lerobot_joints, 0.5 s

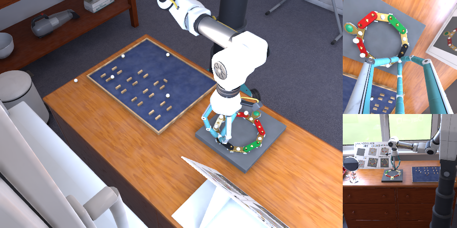R joints 23 25 -15 80 29 -98 83, 554 -390 52, 0 0 -100, 27 -96 0, 8, tips 0 -10 199, 8 5 199, -10 5 199. Torso joints 547. Base. Camera 998 -736 837, -58 24 -78, 42 91 -3
{"j1.pos": 23.3, "j2.pos": 25.3, "j3.pos": -14.7, "j4.pos": 79.9, "j5.pos": 28.7, "j6.pos": -97.6, "j7.pos": 82.9, "grip.pos": 5, "thumb_x.pos": 0.0, "thumb_y.pos": -10.4, "thumb_z.pos": 198.5, "index_x.pos": 8.2, "index_y.pos": 4.7, "index_z.pos": 199.2, "middle_x.pos": -10.1, "middle_y.pos": 5.2, "middle_z.pos": 199.3, "t1.pos": 547.4, "forward.pos": 0.0, "left.pos": 0.0, "turn_left.pos": 0.0}

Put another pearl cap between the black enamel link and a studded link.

{"j1.pos": 23.1, "j2.pos": 25.1, "j3.pos": -14.9, "j4.pos": 79.4, "j5.pos": 28.6, "j6.pos": -96.8, "j7.pos": 82.8, "grip.pos": 7, "thumb_x.pos": 0.0, "thumb_y.pos": -12.7, "thumb_z.pos": 199.2, "index_x.pos": 9.6, "index_y.pos": 5.9, "index_z.pos": 199.3, "middle_x.pos": -12.9, "middle_y.pos": 6.6, "middle_z.pos": 199.7, "t1.pos": 547.4, "forward.pos": 0.2, "left.pos": 0.0, "turn_left.pos": 0.0}
